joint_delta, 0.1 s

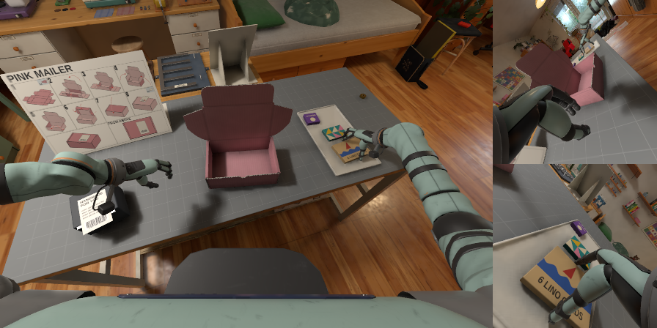R joints 26 40 -9 63 77 -61 -15, 547 -403 21, 3 0 -100, 93 36 3, 81, tips 12 -11 103, 18 87 105, 3 102 99. L joints 40 90 -71 129 58 -17 22, 350 241 127, 11 -14 -98, -63 75 -18, 30, tips 13 -18 105, 18 -60 105, 4 -60 105. Torso joints 348. Base. Head 0 55. Camera 80 1 626, 55 0 -84, 0 -100 0

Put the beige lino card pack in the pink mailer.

R507495496482499500493500t500500501i500500500m500499500 L504497497497505499497501t500500500i500500500m500500500 B500500500
